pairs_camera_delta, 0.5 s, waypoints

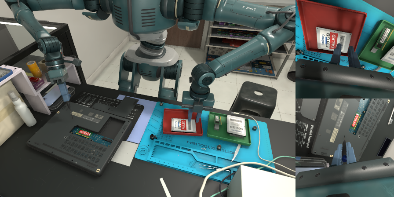R -332 -3 760, 16 94 31, 25 27 -93, 10. L 184 80 749, 1 75 66, 99 10 -13, 19. Base. Camera 625, -3 -74 -67

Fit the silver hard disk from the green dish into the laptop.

R: position x=+0 y=+0 z=+0 rotation rx=+0.0 ry=+0.0 rz=+0.0 grip=-10 | L: position x=+174 y=-1 z=-17 rotation rx=-1.0 ry=+7.0 rz=+5.5 grip=+65 | base forward=+0 left=+0 turn_left=+0.0
